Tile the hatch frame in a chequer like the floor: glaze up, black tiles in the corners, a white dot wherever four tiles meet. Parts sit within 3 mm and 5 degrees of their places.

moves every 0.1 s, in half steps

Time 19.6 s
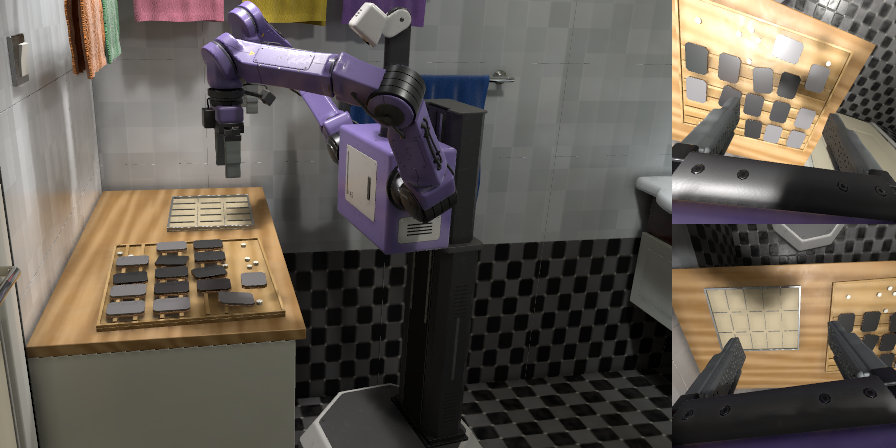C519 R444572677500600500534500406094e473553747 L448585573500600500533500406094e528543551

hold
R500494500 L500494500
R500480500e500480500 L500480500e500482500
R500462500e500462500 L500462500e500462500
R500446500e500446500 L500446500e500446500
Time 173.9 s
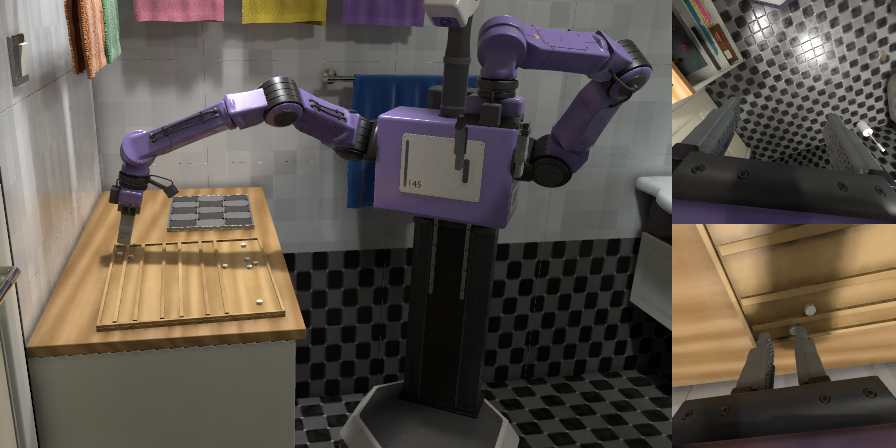C519 R378639611478597495523500403026e469559623 L569573536500600500592500461094e640531581

R474510476
R486516488
hold
hold
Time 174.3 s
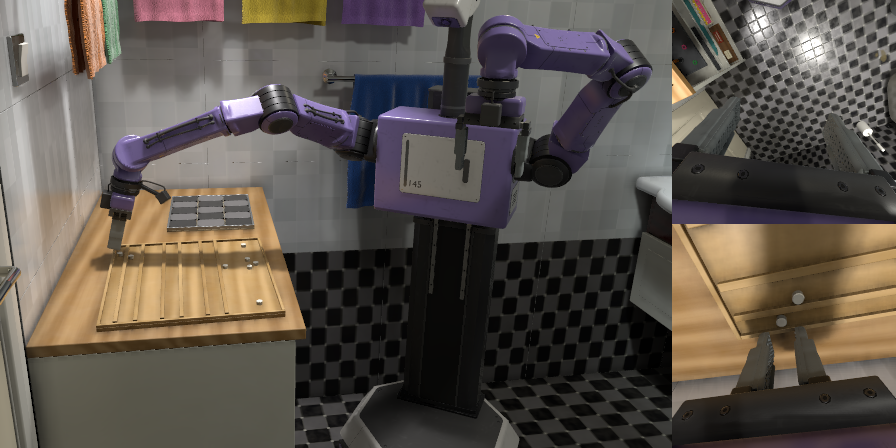C519 R375641608476597495523501403026e467562623 L570573536500600500592500461094e640531581

R500504500
hold
hold
hold
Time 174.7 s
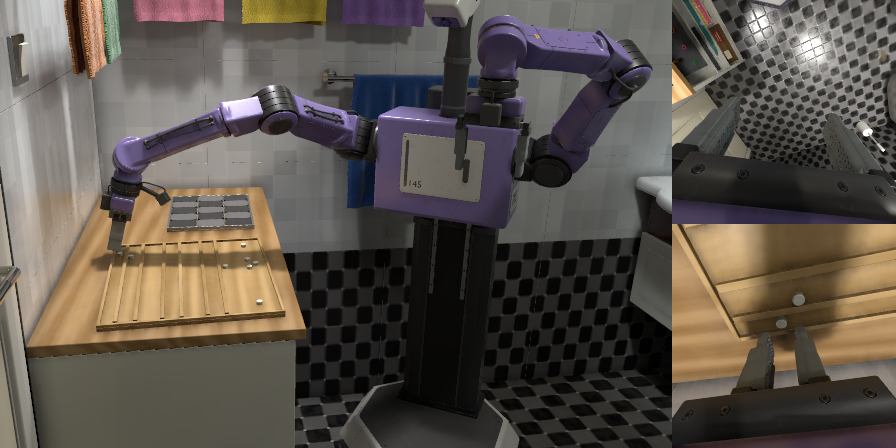C519 R375642608476597495523500403026e467562623 L570573536500600500592500461094e640531581

R500510500498500498500
R502518500
R502522502
R500518500
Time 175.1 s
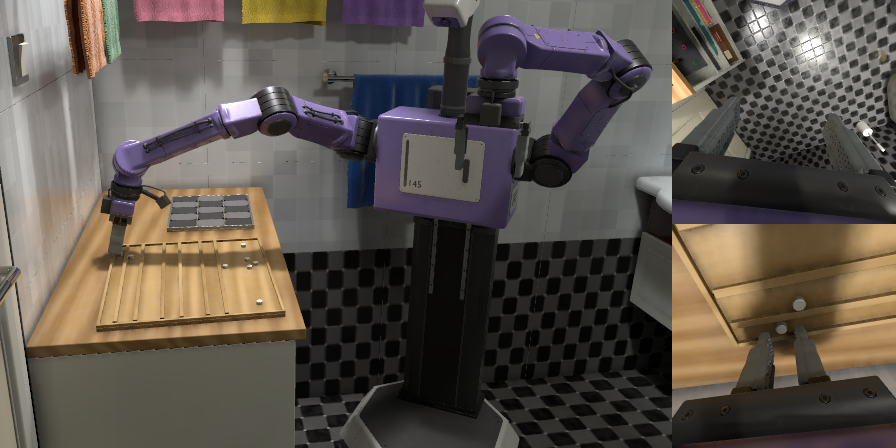C519 R375644608477597494523499403026e466563623 L570573536500600500592500461094e640531581

R500512502
hold
hold
R500500500500502500492
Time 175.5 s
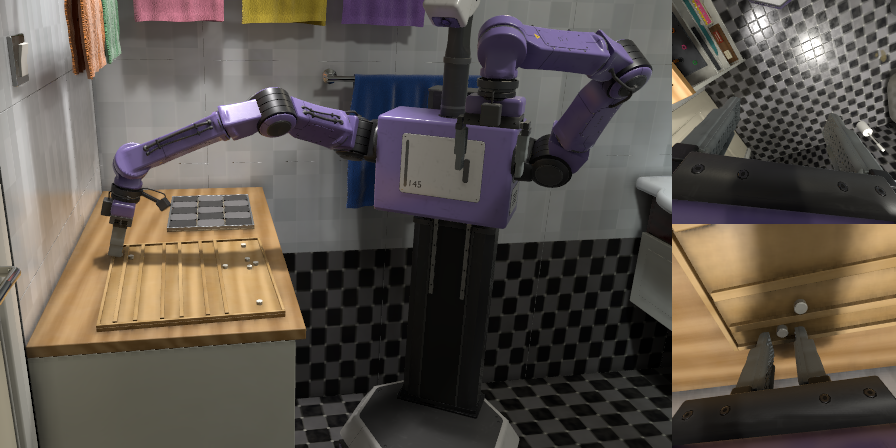C519 R375645608477597494523499403026e466564623 L570573536500600500592500461094e640531581

hold
R500500500500500500492
hold
R502500500500500500495
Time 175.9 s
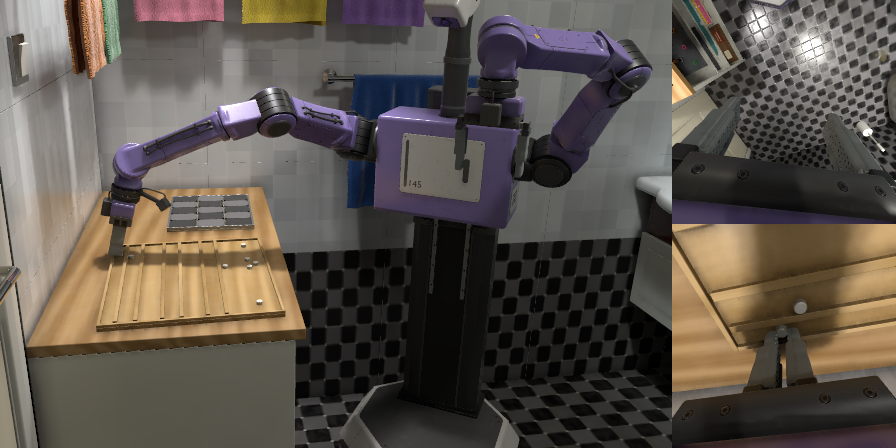C519 R375646608477597494523499403011e466564623 L570573536500600500592500461094e640531581

hold
hold
R500500500
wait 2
R500486500
R500474502
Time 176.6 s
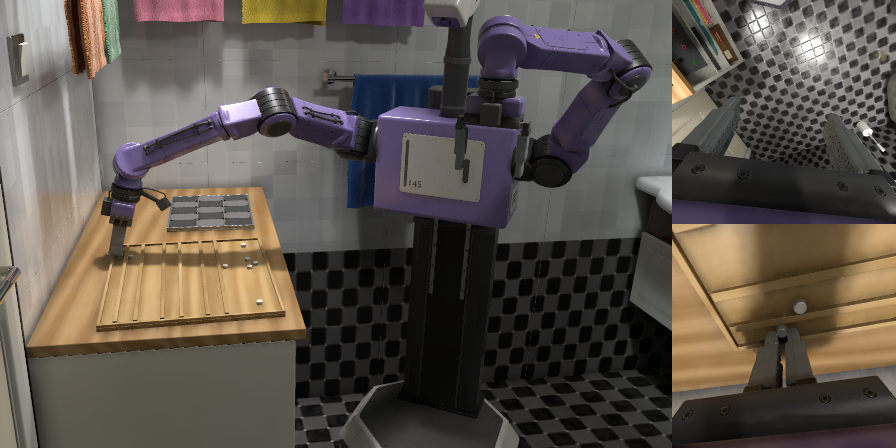C519 R375645608477597494523499403011e466564623 L570573536500600500592500461094e640531581

R502466514
R508468532
R515474568e516460508
R523478600e518452514
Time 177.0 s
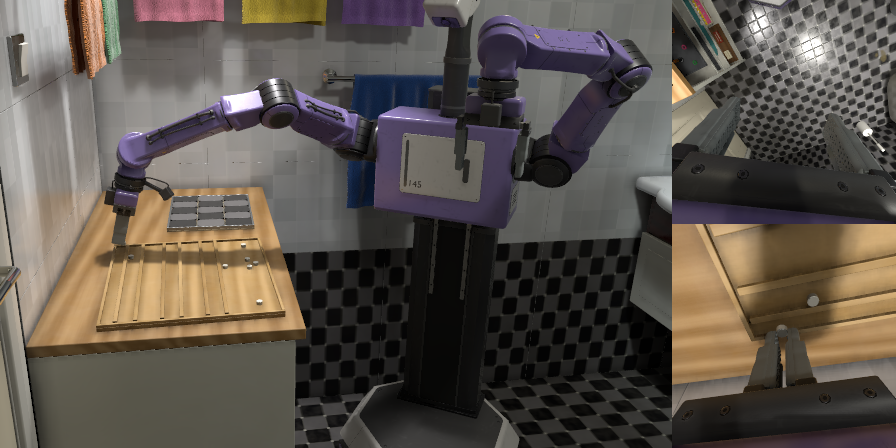C519 R376640614477597494523499403011e468559624 L570573536500600500592500461094e640531581

R530486626
R532492638
R534496644
R534500646e499454542
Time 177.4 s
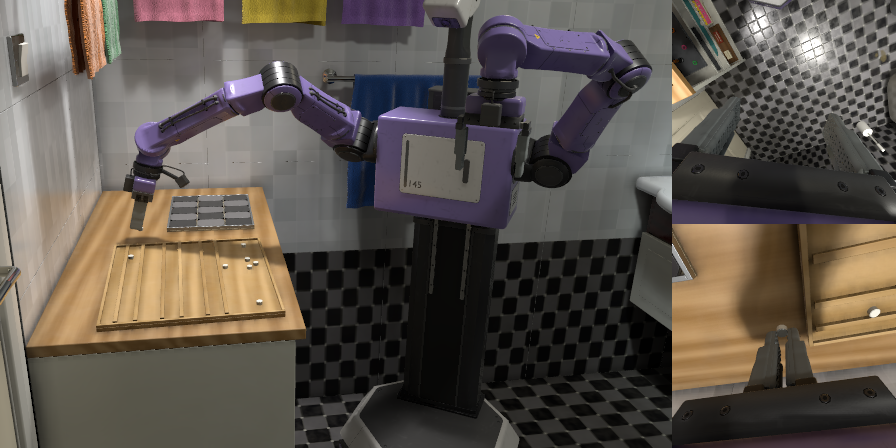C519 R381638636476597493523499403011e469550629 L570573536500600500592500461094e640531581

R534500646502500500500
R536502645
R536502645
R536500645e485470558
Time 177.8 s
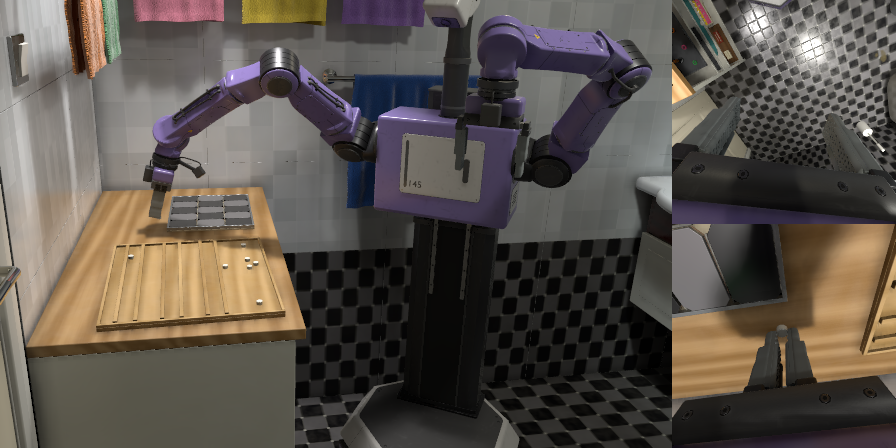C519 R387638659476597494523500403011e468543637 L570573536500600500592500461094e640531581

R536500645e483476560
R534500646e481480562
R534502644e479482568
R534502644e479486572
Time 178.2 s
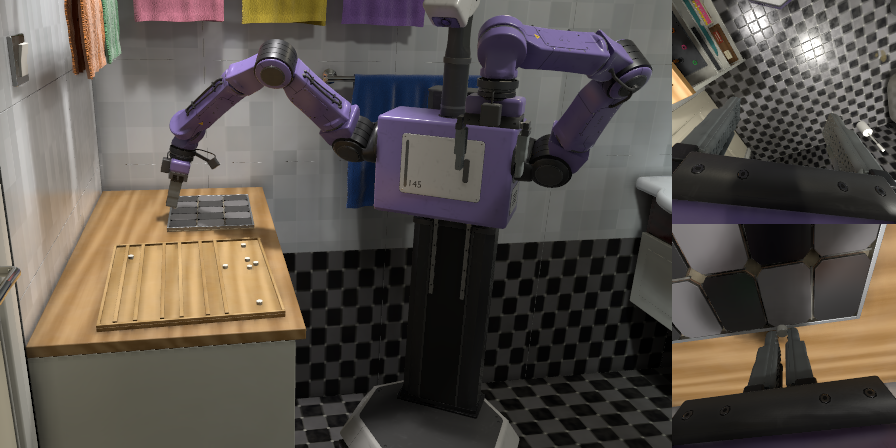C519 R392638682476597494523500403011e465539648 L570573536500600500592500461094e640531581

R534504646e479490576
R534504644e479496576
R532506632e479500570
R528508614e481504562
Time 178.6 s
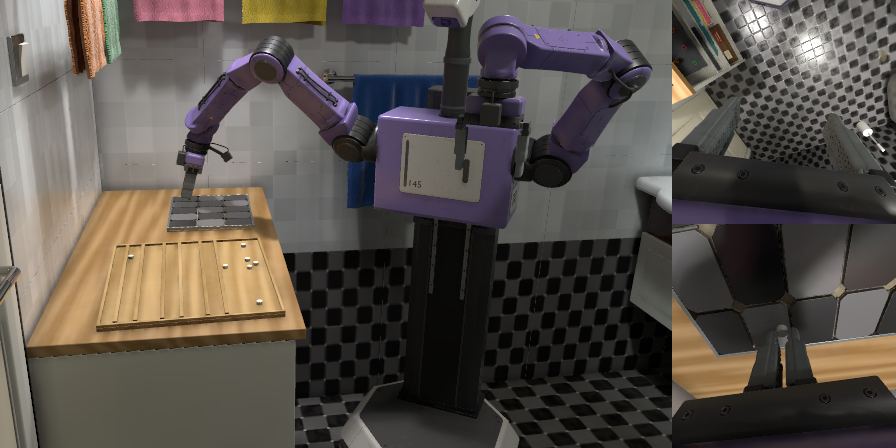C519 R397639704476597494523499403011e462538660 L570573536500600500592500461094e640531581

R521510586e485506548
R515512558
R508514534
R504518514
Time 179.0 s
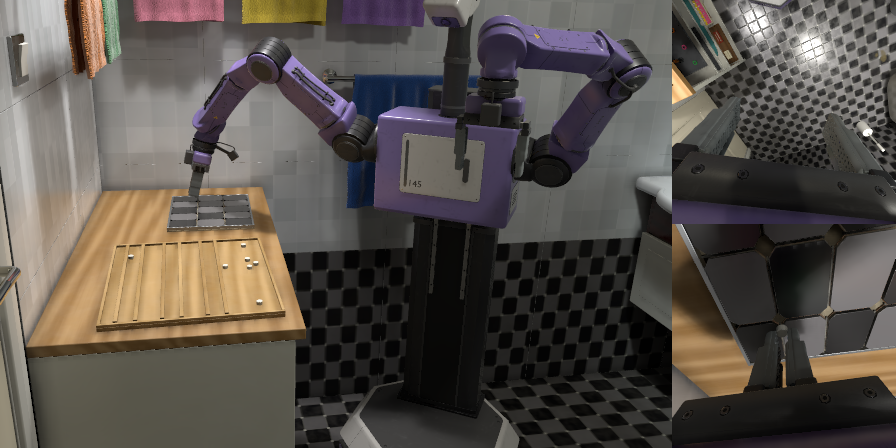C519 R399641714476597494523500403011e460539667 L570573536500600500592500461094e640531581

R502514506
hold
hold
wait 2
R500506500
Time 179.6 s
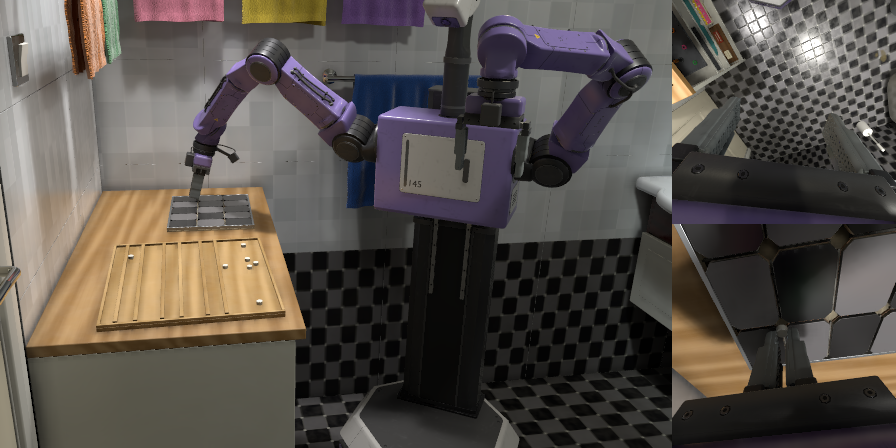C519 R399643714476597494523500403011e459540668 L570573536500600500592500461094e640531581

R502512500
R502514500
R502512500500500500511
hold
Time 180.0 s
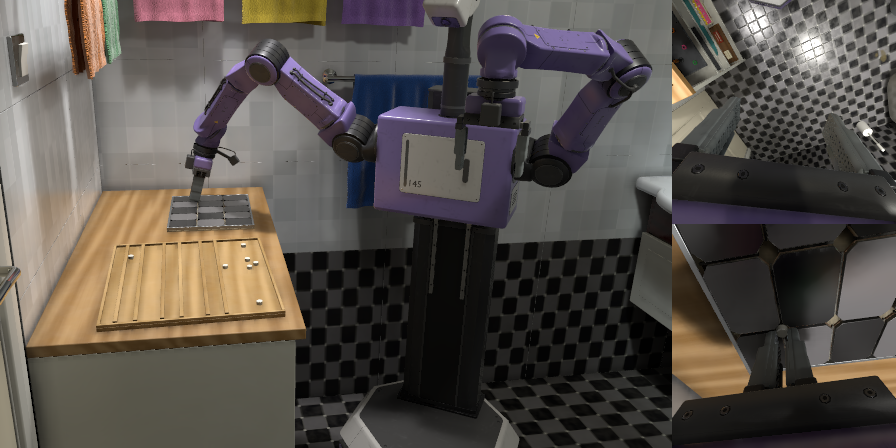C519 R400645714476597494523500403011e458540668 L570573536500600500592500461094e640531581

hold
hold
hold
hold
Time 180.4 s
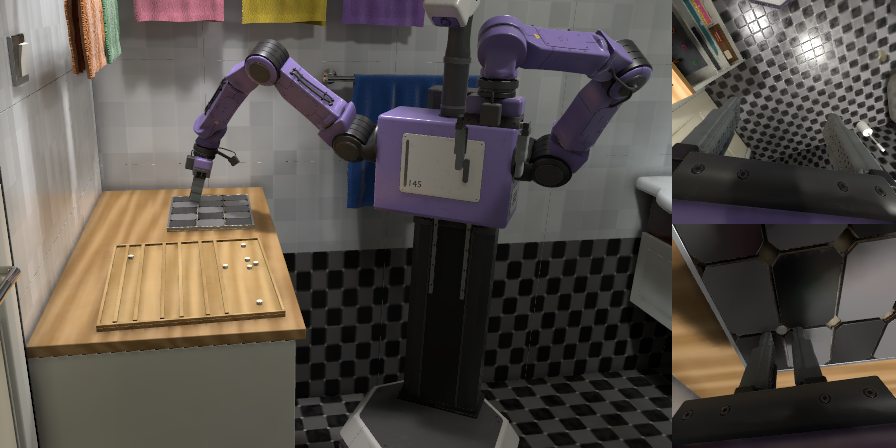C519 R400645714476597494523500403022e458541668 L570573536500600500592500461094e640531581

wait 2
R500484500
R500468500
R500462500
R500466500
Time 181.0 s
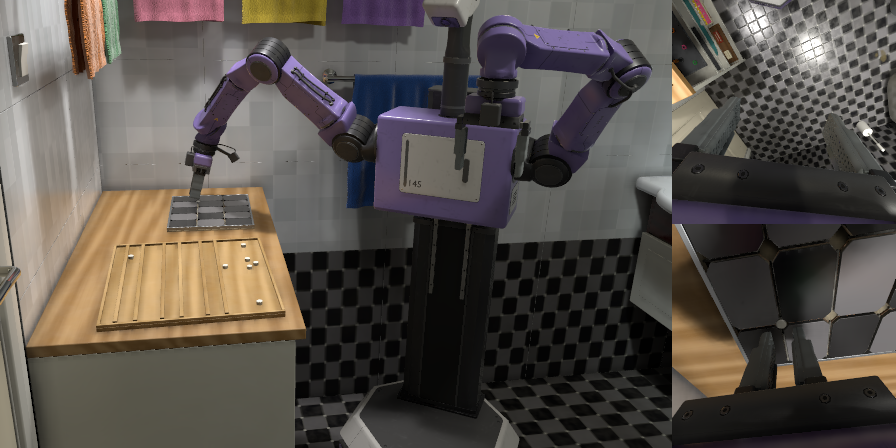C519 R400641714476597494523500403022e460539667 L570573536500600500592500461094e640531581

R500478500
hold
hold
hold
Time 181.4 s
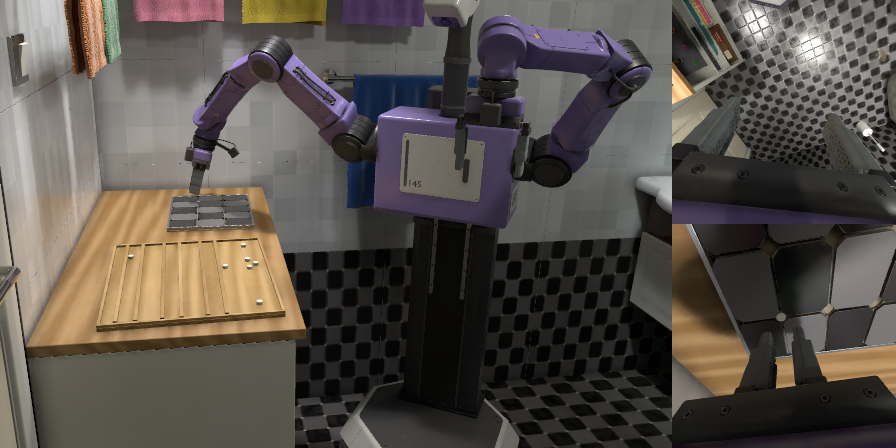C519 R399639714476597494523500403022e461538667 L570573536500600500592500461094e640531581

hold
B504500500
B513500500
B521500500
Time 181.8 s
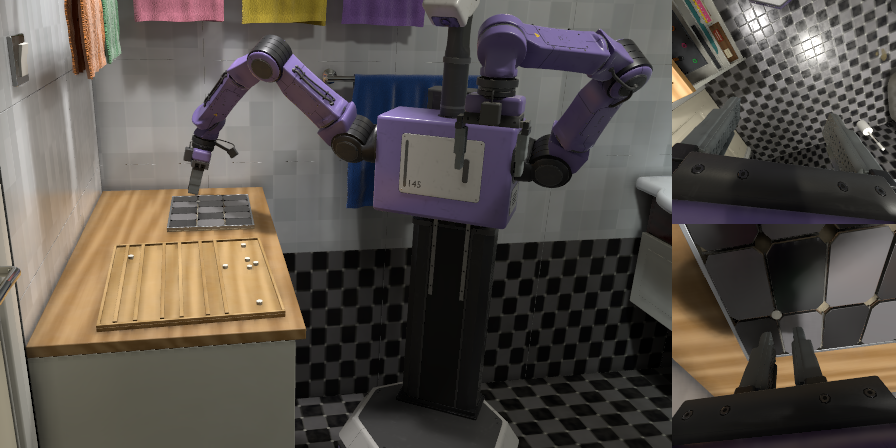C519 R398638712476597494523499403022e460538665 L569572534500600499592500461094e639531579

B521500500
hold
hold
hold
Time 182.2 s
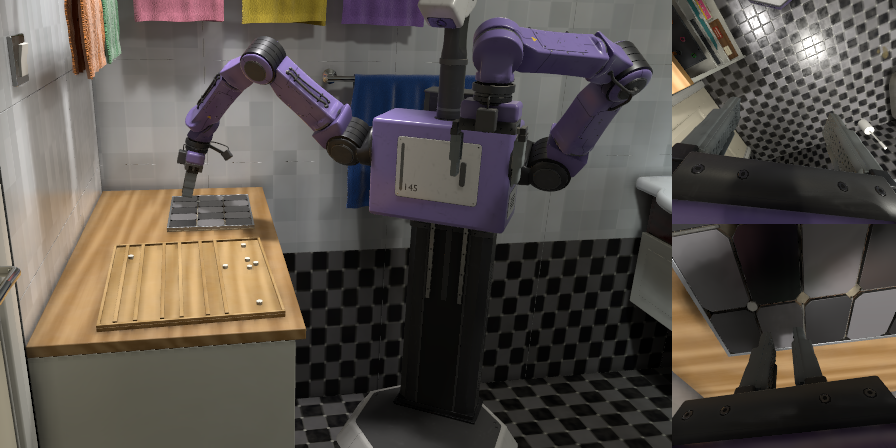C519 R396639707477597495523500403022e457538660 L566573529500600500592500461094e637531574

hold
hold
hold
hold
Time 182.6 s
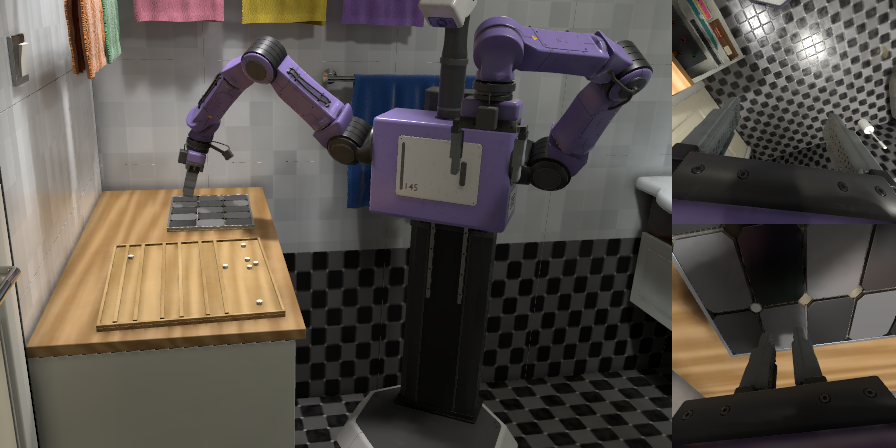C519 R396639707477597494523500403022e458538660 L566573529500600500592500461094e637531574

R502498502
hold
hold
hold
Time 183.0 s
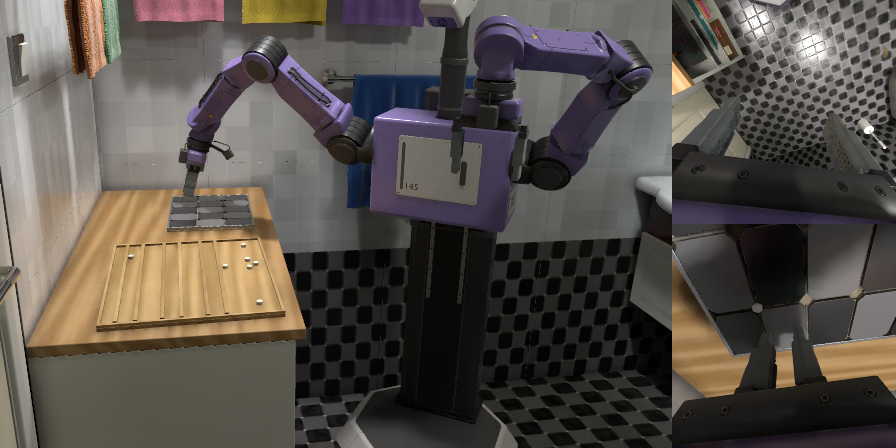C519 R397639707476597494523500403022e458538660 L567573529500600500592500461094e637531574

R498500486500500498505
R498500470502500496500
R495500436502500492500
R493502404504500488500
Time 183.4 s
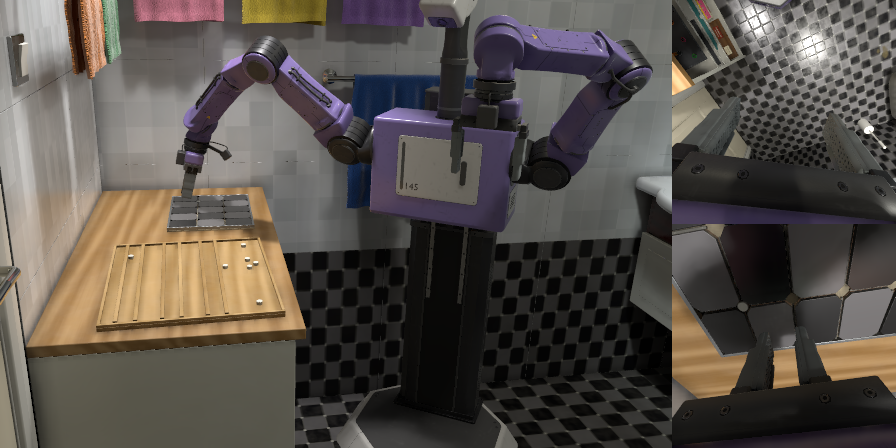C519 R396639701479598495523500403027e458538657 L567573530500600500592500461094e637531574

R490502378504500484500
R488502366504500482500e513518414
R488502362504500480500e513522414
R488504362504500480500e513526420
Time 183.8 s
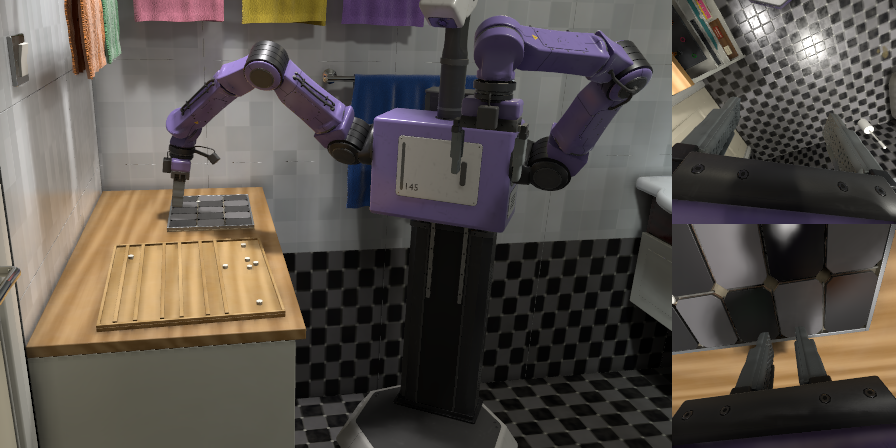C519 R394639680488599498523500403027e460540644 L567573529500600500592500461094e637531574

R490504360504500480500e513526428
R490502360504500482500e513528436
R488500360504500482500e509528444
R490500360504500482500e505530452
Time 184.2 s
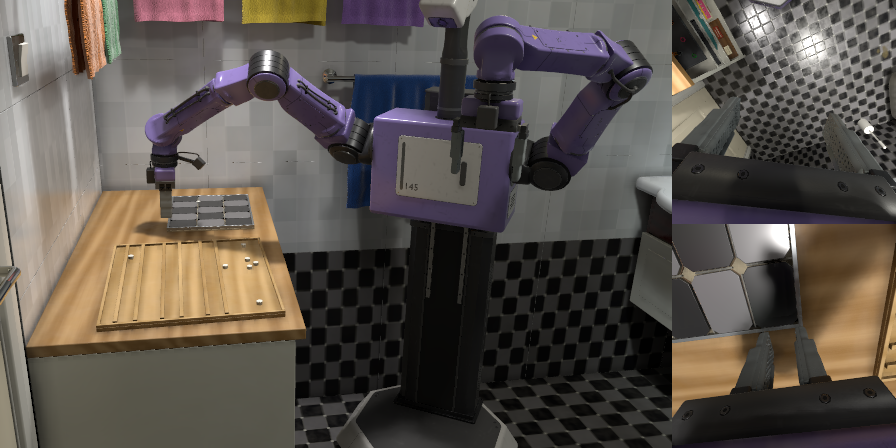C519 R392639658499600500523500403027e462544633 L567573529500600500592500461094e637531574

R488500360504500480500e499534460
R488500360504500480500e496538466
R488500360504500480500e490542474
R488500362504500482500e484546480
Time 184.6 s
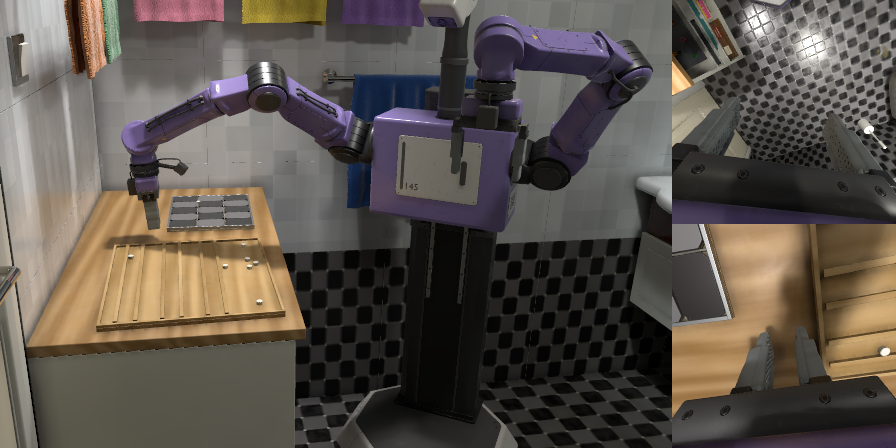C519 R390639636510599503523501403027e462550627 L567573529500600500592500461094e637531574

R488500362504500482500e478552486
R490500364504500482500e470560492
R490500374502500484500e466562498
R490502392502500486500e464566505
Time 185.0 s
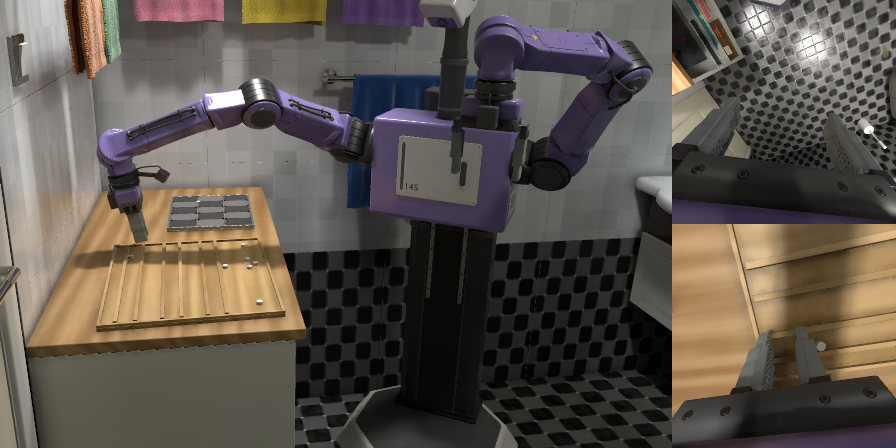C519 R389639615519598505523501403027e458559625 L567573529500600500592500461094e637531574

R493502418502500490500
R495504444500500492500
R498510470
R498514486
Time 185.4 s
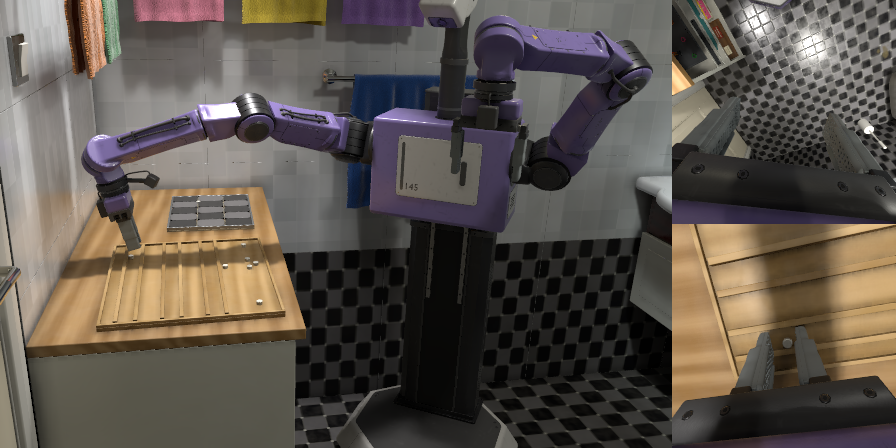C519 R388640606524597506523500403027e453568626 L567573529500600500592500461094e637531574

R500514496
hold
hold
hold
hold
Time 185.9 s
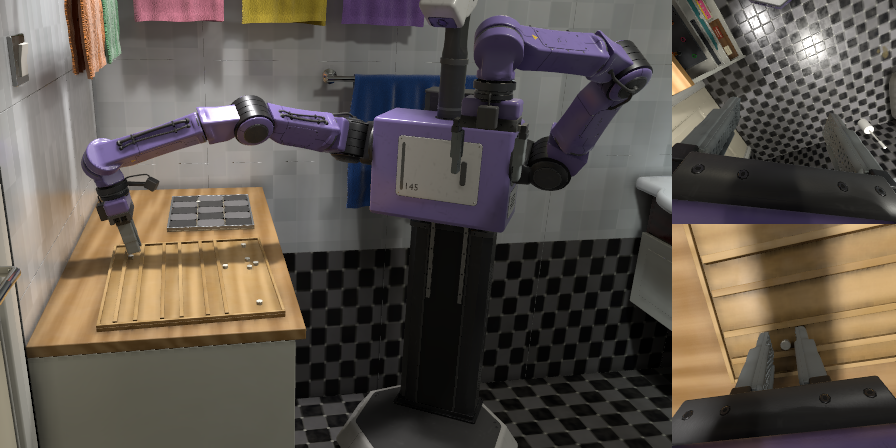C519 R388642605524597506523500403027e453569626 L567573529500600500592500461094e637531574

R500508500
R500518500
R500522500
R500520500
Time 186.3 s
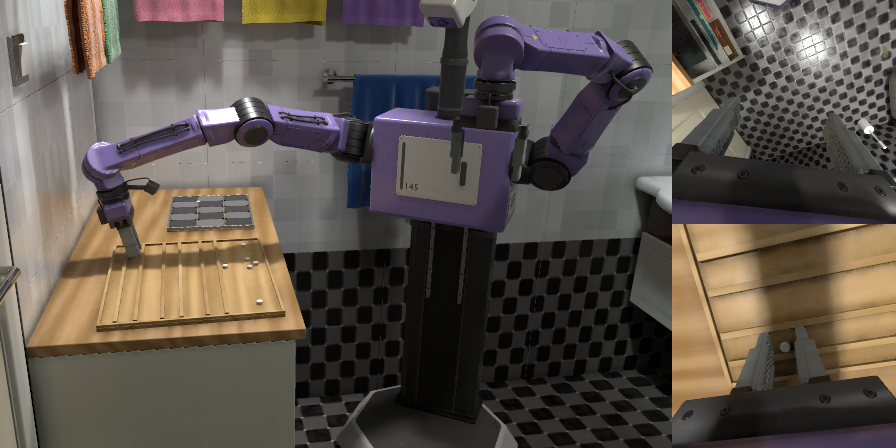C519 R388644605524597506523500403027e453570626 L567573529500600500592500461094e637531574

hold
hold
hold
R500500502500500500492
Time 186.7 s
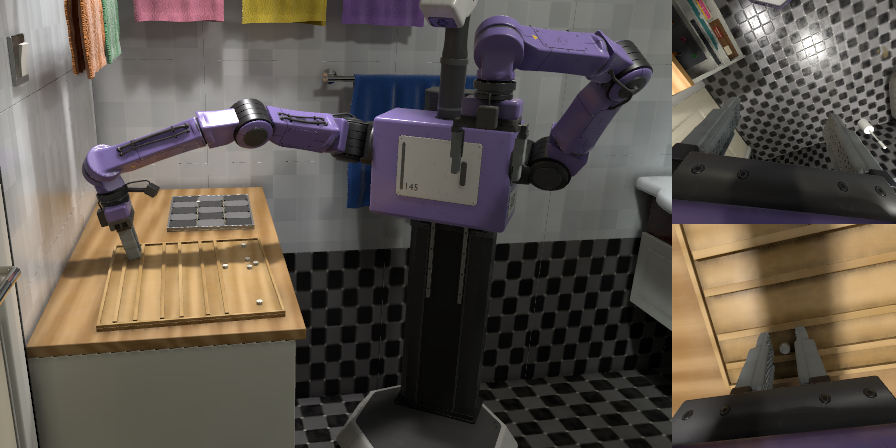C519 R388645605524597505523500403027e453571626 L567573529500600500592500461094e637531574

hold
hold
R500500500500500500492
hold
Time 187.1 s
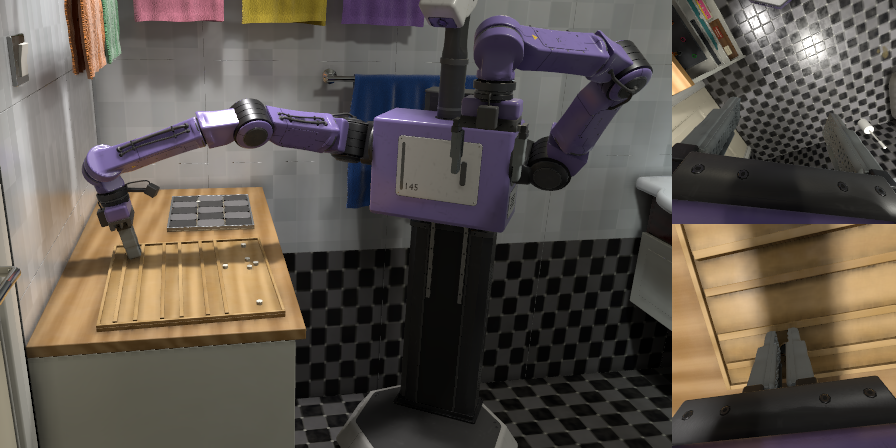C519 R388645605524597506523500403012e452571626 L567573529500600500592500461094e637531574

R500500500500500500495
hold
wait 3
R500486500
R502474502
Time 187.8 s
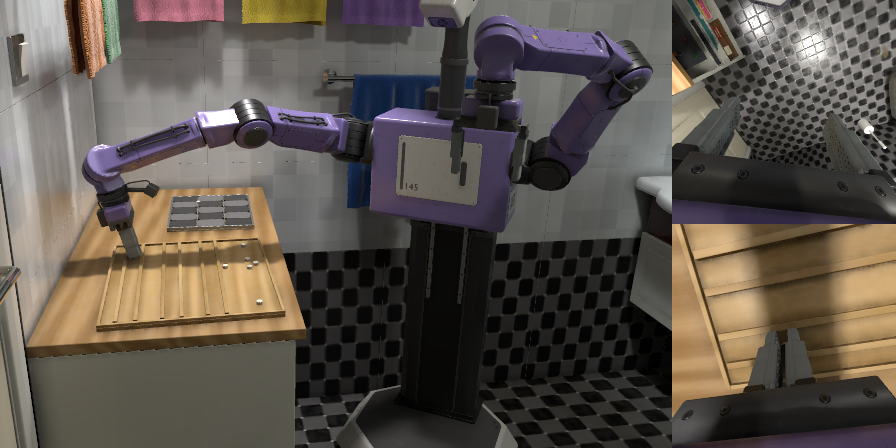C519 R388645605524597506523500403011e452571626 L567573529500600500592500461094e637531574

R504468514
R508470534
R515476568
R521482600e526436502
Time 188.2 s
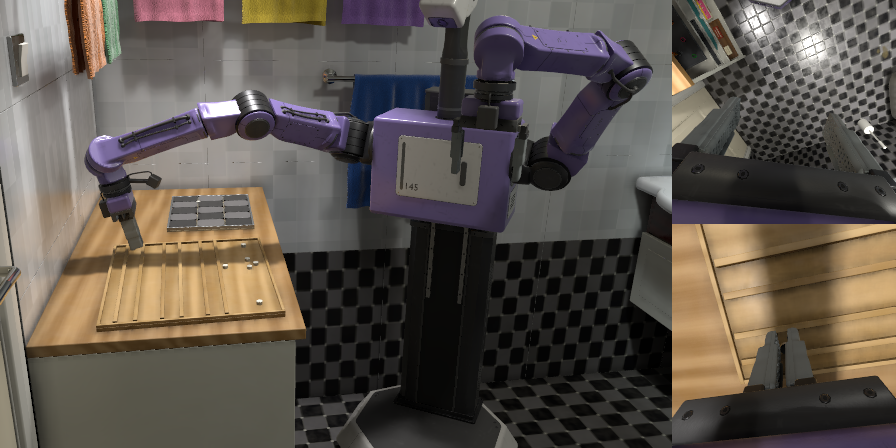C519 R389641610524597505523500403011e454565626 L567573529500600500592500461094e637531574

R526488628e526436506
R530492642
R530496648
R532498648
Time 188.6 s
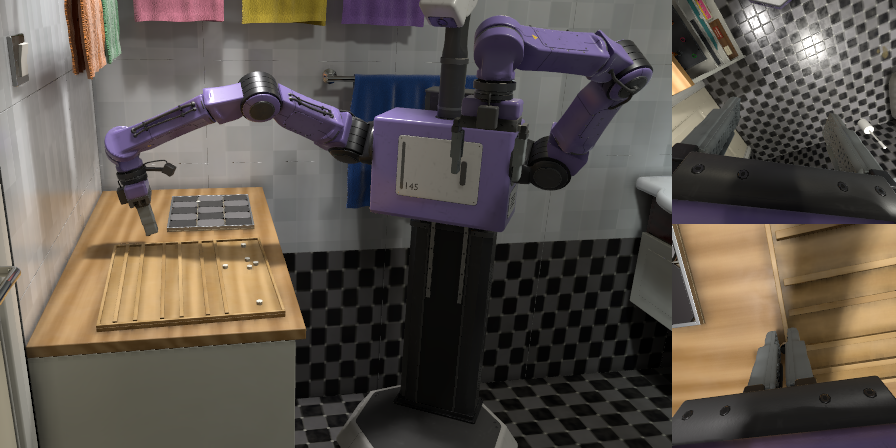C519 R393639631524597505523499403011e458555628 L567573529500600500592500461094e637531574

R532500648502500500500e506466526
R532500648e500474528
R532500648e496478532
R530500648e491482538
